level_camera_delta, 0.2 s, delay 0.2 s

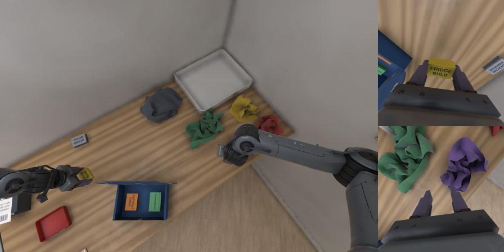R 172 766 172, 5 96 27, 98 1 -21, 46. L -474 775 58, 16 98 14, -68 0 73, 59. Base. Head 0 69. Camera 899, 0 93 36, 100 0 0

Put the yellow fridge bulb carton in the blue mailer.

R500500500500500500500 L532501396500539500496 B500500500
